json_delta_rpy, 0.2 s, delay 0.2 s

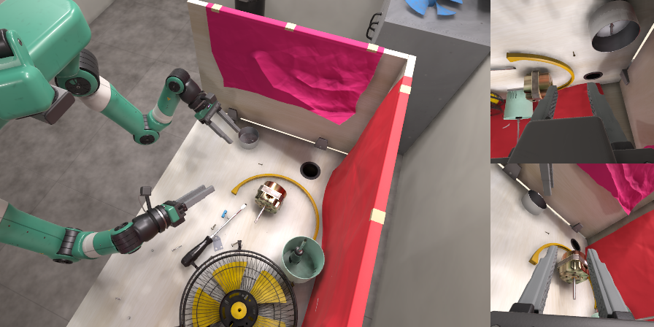R 385 116 916, 41 88 -24, 70 -13 71, 40. L 366 347 879, 74 -5 -67, 11 99 4, 40. Base. Camera 641 -186 1714, -20 46 -86, 92 39 0

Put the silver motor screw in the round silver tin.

{"done": true}
